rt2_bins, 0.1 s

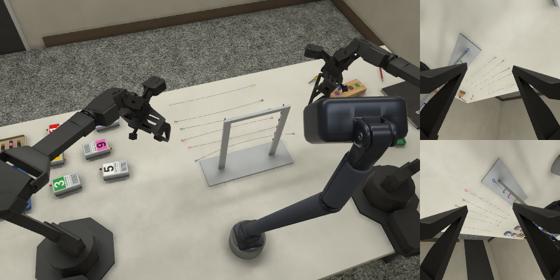R 327 -278 201, -5 45 -89, -77 55 32, 66. L 293 199 185, 7 -42 -91, 74 63 -23, 66. Camera -338 228 1005, 57 -16 -80, -22 -97 4

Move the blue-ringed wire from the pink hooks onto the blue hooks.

0 128 129 121 134 125 140 0 127 118 121 123 125 118 0
